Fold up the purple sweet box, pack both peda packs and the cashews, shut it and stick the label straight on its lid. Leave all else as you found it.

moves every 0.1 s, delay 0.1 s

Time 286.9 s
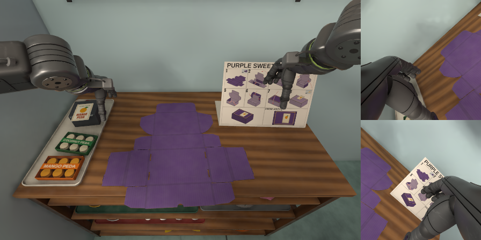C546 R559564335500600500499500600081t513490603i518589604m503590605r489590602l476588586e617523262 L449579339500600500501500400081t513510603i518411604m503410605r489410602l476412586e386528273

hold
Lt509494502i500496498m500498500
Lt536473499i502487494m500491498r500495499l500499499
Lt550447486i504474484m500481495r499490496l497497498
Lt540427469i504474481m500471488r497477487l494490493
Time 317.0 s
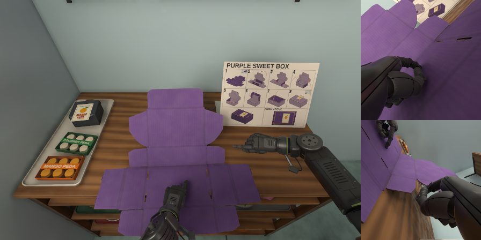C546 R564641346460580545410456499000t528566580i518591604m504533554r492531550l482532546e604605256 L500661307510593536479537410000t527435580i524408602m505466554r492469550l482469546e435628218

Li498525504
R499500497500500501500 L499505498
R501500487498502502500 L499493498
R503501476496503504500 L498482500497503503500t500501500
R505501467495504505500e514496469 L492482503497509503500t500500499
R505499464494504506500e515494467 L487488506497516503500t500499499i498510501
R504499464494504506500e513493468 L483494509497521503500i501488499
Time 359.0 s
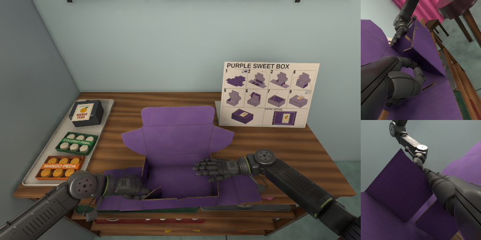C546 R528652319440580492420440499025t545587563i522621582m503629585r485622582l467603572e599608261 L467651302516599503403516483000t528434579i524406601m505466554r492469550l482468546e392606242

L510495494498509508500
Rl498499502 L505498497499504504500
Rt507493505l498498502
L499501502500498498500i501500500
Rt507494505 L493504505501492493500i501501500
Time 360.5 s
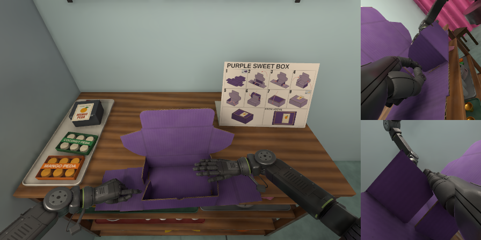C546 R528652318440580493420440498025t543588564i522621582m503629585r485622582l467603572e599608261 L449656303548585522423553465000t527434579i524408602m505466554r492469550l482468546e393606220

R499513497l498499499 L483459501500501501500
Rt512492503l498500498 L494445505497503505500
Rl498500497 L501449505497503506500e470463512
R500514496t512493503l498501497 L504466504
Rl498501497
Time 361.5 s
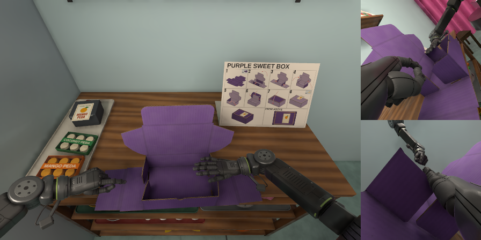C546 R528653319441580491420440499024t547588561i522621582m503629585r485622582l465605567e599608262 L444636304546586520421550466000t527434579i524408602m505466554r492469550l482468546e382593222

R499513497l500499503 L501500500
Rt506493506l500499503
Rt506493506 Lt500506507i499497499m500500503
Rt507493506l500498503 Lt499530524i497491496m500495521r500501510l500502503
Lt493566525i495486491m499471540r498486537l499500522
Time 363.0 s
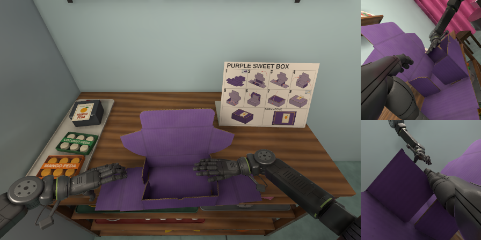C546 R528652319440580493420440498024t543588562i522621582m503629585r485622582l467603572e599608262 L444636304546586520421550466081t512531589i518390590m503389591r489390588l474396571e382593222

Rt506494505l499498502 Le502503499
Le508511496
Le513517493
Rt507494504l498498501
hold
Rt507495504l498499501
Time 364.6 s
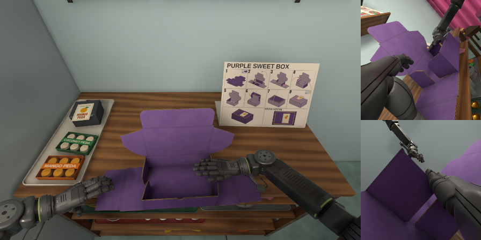C546 R528653319440580493420440498023t540589561i522621582m503629585r485622582l467602572e599608262 L431642289544585530429553453081t512531589i518390590m503389591r489389588l474396572e394595198

Rl500498503 L486538465500479500500
L492543468499477500500
Rt505497504l499499502 L496545470499477500500
Rt505496504l499499501 L497546471499477501500
Rt504497504 L498550479499482501500e545517488
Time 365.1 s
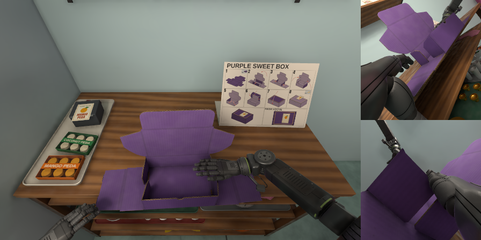C546 R527653319440580493420440498022t539590562i522621582m503629585r485622582l467604571e599608262 L426659275533584543449554433081t512531589i518390590m503389591r489389588l474396572e416600181

Rt504496504 L499557490499489501500e531524507
Rl498499501 L500549508e513527520
Rt506496504l498499501 L500529523e500522524
R499514499 L500510534e491515523
Rl498499501 L500501537e487511522
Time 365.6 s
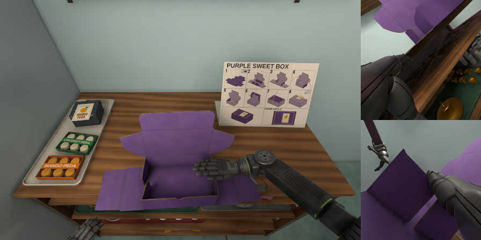C546 R528653319440580493420440498023t539590562i522621582m503629585r485622582l467604572e599608262 L426676278528585545456553428081t512531589i518390590m503389591r489389588l474396572e423609187

Rt506496504 L500496535e486509519
Rt506495504l498498501 L501492529e487505514
Rl499498501 L501491521
Rt506495504l499498501 L501494511
hold
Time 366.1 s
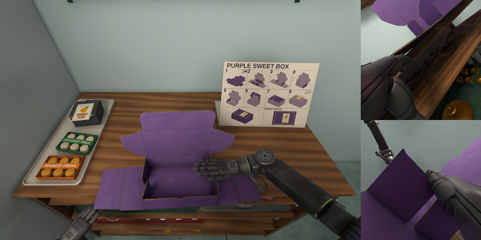C546 R528652319440580494420440498023t538589562i522621582m503629585r485622582l466603572e599608262 L426674288528585545455553428081t512531589i518390590m504389591r489389588l474396572e418612193

hold
Rt507496504l498498500
Rl498499500
Rt506496504l498499499
Rl498500498
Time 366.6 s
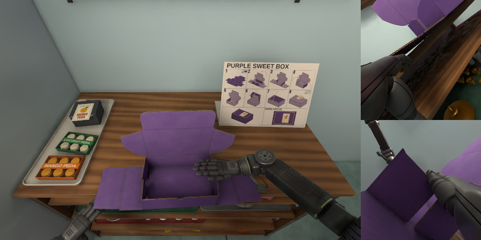C546 R528652319440580494420440498023t539589562i522621582m503629585r485622582l466603572e599608262 L426673289528585545455553428081t512531589i518390590m504389591r489389588l474396572e418611193

Rl498500497 L500500502
hold
Rl499501497
Rl500500497
hold
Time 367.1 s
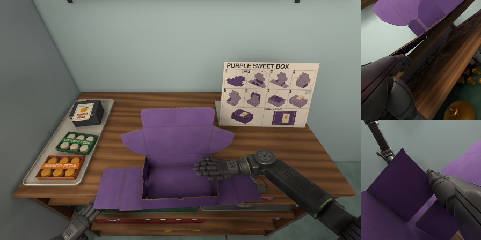C546 R528653319440580492420440499022t539590561i522621582m503629585r485622582l465605568e599608262 L426673289528585545455553428081t512531589i518390590m504389591r489389588l474396572e418611193

Rl501499500
Rt504496505l501500501 L500498502500501500500t500497504i500503503m500503503r500505503l502504504
Rl501500502 L499488505499504501500t500491508i500509507m500509507r500510507l502508509
Rt503496505l500500503 L498476509498508501500t500489509i500512509m500512509r500513509l502512510
Rl500499503 L498468511497510502500t500491507i500513509m500513509r500511508l500511509
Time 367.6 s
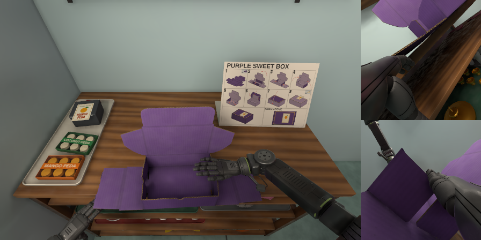C546 R528653319440580492420440499022t540590561i522621582m503629585r485622582l466605568e599608262 L425670290529585543452552429081t512524595i518397596m504397597r489397594l476404580e414610194

Rt502496506 L498465511497511502500t500494504i500512508m500512508r500511507l500510507
L501460510497511502500t500496502i500512507m500512505r500511506l500509506e461475508
Rl500498502 L505454511497511502500t500495502i500514505m500513503r500512504l501509505
Rl500498503 L510450511497511502500t500494503i500513502m500512501r500511502
L516450512498511502500t500492504i500509501m500512500r500511500l500508503
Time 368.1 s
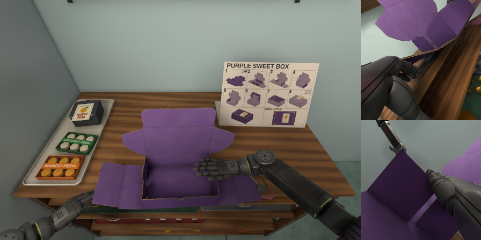C546 R528653319440580492420440499022t539590561i522621582m503629585r485622582l466604570e599608262 L426652294532588534439547436081t512515601i518417606m504417606r489415602l477419589e397599197

Rl500498503 L522451513498511502500t500491504i500510500m500511500r500511500l500511503
Rl500498503 L528453514498511502500t500488503i500511500m500511500r500511500l500509502e466472527
L534455515498511502500t500490501m500505500r500505500
Rl500498503 L540458515498511502500t500490500i500503500m500504500r500505500
L544463515498511502500t500490500i500501500r500504500
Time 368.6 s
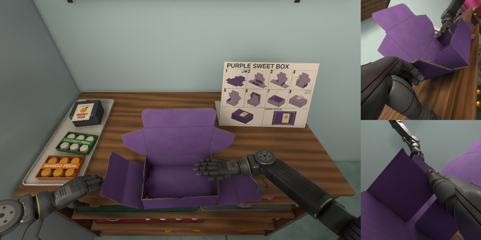C546 R528653319440580493420440498023t539590562i522621582m503629585r485622582l467604571e599608262 L438631299533591526428542445057t512500605i517431606m504430605r489427602l477429592e382586210

L547470514498511502500m500501500
L548479513498511503500t501493500i500505499m500503499
L546487513498511502500t501483499i500510499m500506499
Rt504496505 L541496511500512500500t502473495i500514497m500508498
L537503509501513497500t500501500i500495501m500497501
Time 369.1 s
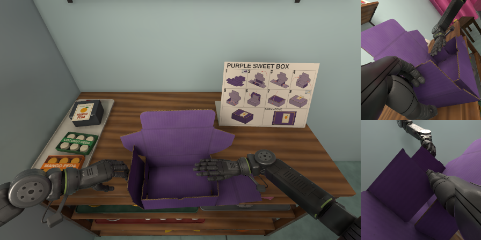C546 R528653319440580493420440498023t539590562i522621582m503629585r485622582l467603571e599608261 L459623304534592517417538459022t514476603i517443604m504438604r489431602l477429592e377584232

Rt504495505l499498502 L533511507502514495500i500490501m500493501
Rt504495505 L528516507502514494500m500491502
Rt505495505 L521520506502515494500
L516523507502514494500i500496500m500499500
Rt505496505 L512526509502513493500m500501499
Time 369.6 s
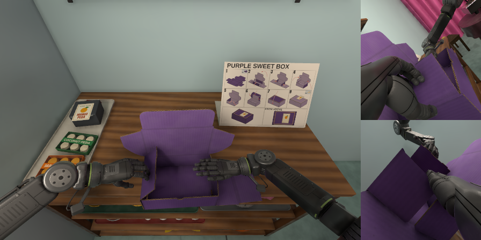C546 R528653319440580493420440498023t538589562i522621582m503629585r485622582l467603572e599608262 L469629306544589512414546477047t513490605i517432605m504429606r489431602l477429592e386599239

L511526510502511493500i500498500m500502499
L509522508500508501500
Rt505495505 L508518505498504510500
Rl499499501 L507517503497501517500i500501500
L506519502497499520500i500502500m499500501
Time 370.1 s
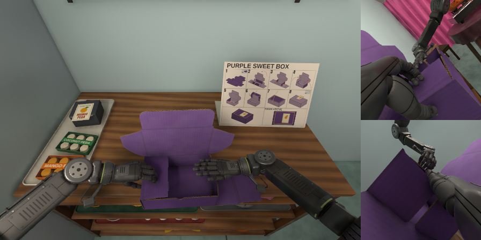C546 R528653319440580493420440499023t539589562i522621582m503629585r485622582l467603572e599608262 L472638308542591506410542486047t513490605i517430605m504431604r489431602l477429592e392605244

Rt506495505 L506522502497499520500
L506523502497500519500
Rt505496505l499499501 L505520503497501518500
Rt506495504 L504516502498502517500m500503500
Rt507495504 L503513502498502517500t500499499m500501500l500502500
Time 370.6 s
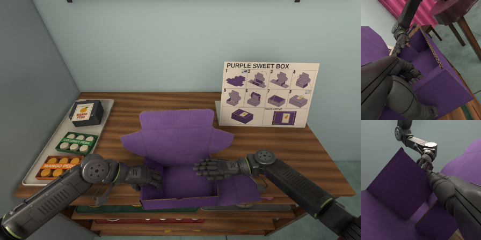C546 R528653319440580493420440498023t538590563i522621582m503629585r485622582l467604571e599608261 L473647308516599502402516486048t513491605i517431605m503430605r489431602l477429592e395606252

Rt507495503l499498503 L503512501498502516500t500494499i500503500m500501500r500501500l500505500
Rt510495504 L502512501498501516500t500492499i500504500m501502500
L502511501498501516500t500492500i500505500m501503500l500504500
Rt510495503l498497503 Lt500494500i500503500
Rt510495503 L503506501499500506500t500497500i500501500m500501500
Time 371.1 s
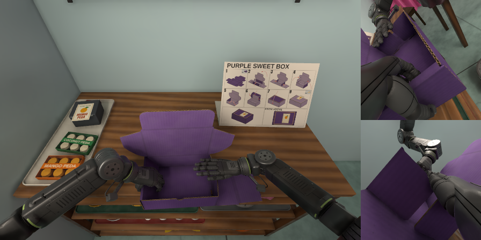C546 R528653319440580494420440498023t536589564i522621582m503629585r485622582l467605570e599608262 L473650309493600499401493488041t513487604i517434605m504433605r489432602l477435592e400607259

Rt510495502l498496504 Lt500499500
Rt512495502
R499514497t512494502l498497503 Lt500499501i500499500
Rt514494502l498497503 Lt500499501m500499500
Rt514494501l498497502 L503505500
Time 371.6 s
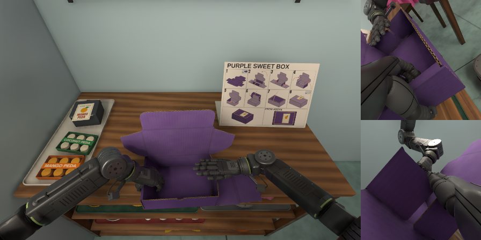C546 R528653319440580494420440497023t536589564i522621582m503629585r485622582l467603572e599608262 L473650309492600499401492488047t513492604i517433605m504432605r489432602l477435592e400607259

Rt515494501 L502505500500500500500t500493500i500502500m500501500
L498504499500500497500t500489500i500504500r500501500
Rl498497501 L493503498500500493500m500502500
Rt514496501 L491502498501500491500t500493500m500503500
Rt514495501l498497501 L491500499501500489500r500501500
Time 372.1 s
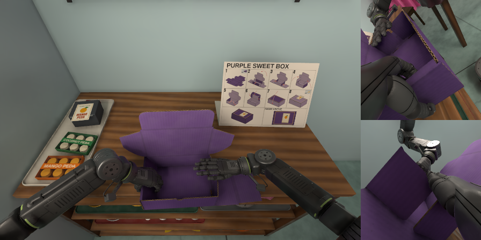C546 R528652319440580494420439497023t538589563i522621582m503629585r485622582l467603572e599608261 L471651308499600499401499488037t513483604i517435605m504433605r489432602l477435592e396606255

Rt511496501l497497501 L492499500502500490500t500496499i500506499m500506499l500504500
R497512495t510495501l497498500 L494499500501500491500t500495499m500504499r500501500
R497505497499500499500t511496501l497499499 L495499500501499492500t500494499i500506499m500504499r500501500l500504500
R497501498l497499499 L497499500501499494500t501494499i500506500m500504500r500502500l500503500
Rt510496501l498500498 Lt501494499i500506500m500504500l500500499
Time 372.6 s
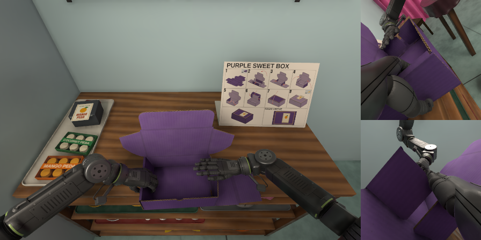C546 R527652319440580494420440497024t542588562i522621582m503629585r485622582l465603572e599607261 L469650307512599501402512487026t513477603i518439605m504438605r490434602l477439592e393605250

Rl498501497 Lt501493499i500506500m500504500r500502500l500501500
Rt505497500l499501496 Lt500492498i500507498m500505499r500502500
R500499499t507497501l500502495 Lt500492498i500508498m500505499r500502499
Rt506498501l500502495 Lt500491497i500508498m500505499r500503499
Rt499501500l501500498 Lt501490497l500501500
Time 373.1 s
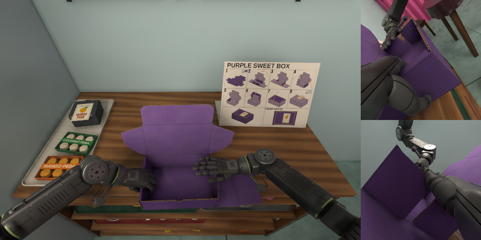C546 R527652318441580494420440498027t549585563i522621582m503629585r485622582l465604568e599607260 L469650307513599502402513487014t513471602i518446604m504444604r490437602l477440592e393604250

R500500499l502499502 Lt501489497i500506499m500504499
Rt499500500l502498505 Lt501489497r500501500
Rt501500500l501499503 Lt501488496i499506499m500504500r500502500l500501500
Rt501500500l500500502 Lt501486495i499507498m500504499l500502500
Rl500499501 Lt501485494i499507498r500502500
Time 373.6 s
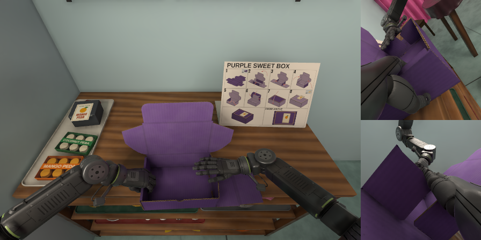C546 R527651318440580494420440498026t547587562i522621582m503629585r485622582l466604571e599607260 L469650307512599502402513488007t514469602i517450604m504448604r490440601l477440592e393604250

Rt498501500 Lt501483493i500507498m500504499r500502500l500503500
Rl501499501 Lt502482492i500507498
Rl501500501 Lt502481492i500508498r500502500
Rt501500500 Lt502480491i500509497m500504499r500502500l500503499
R499500498501500500500t501500500 Lt502478490i500510497m500505499r500502500
Rl500498502 L501500500500500498500t502477489i500511496m500506498r500502500
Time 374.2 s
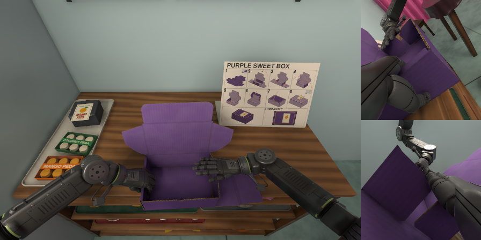C546 R527651319440580494420440498025t546587562i522621582m503629585r485622582l467604571e599607260 L469650307512599502401512488005t514468603i518451604m503449604r490443601l477443591e393604250

Rl500497503 L501501500t502475487i499512495m500507497r500502500l500501500
R500501499500500501500t501499500l500498502 Lt503474486i499513494r500503500
Rl500500499 L500501500500499501500
R500500499t499500500 L500502500500499503500i499513495r500503500
Rl500502498 L500503499499499505500
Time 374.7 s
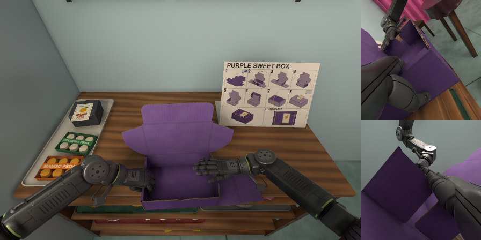C546 R527651318440580494420440497025t546587562i522621582m503629585r485622582l467601573e599608260 L469651308511599502401511488004t514467603i518451605m503450604r490446601l477444591e393605251

Rt502500500l500501499 L500503499499499506500m501507497r500502500
Rt502500500
Rt501500500l500500499 Lt503475487m501508497r500503499l500501500
hold
Rl499500500
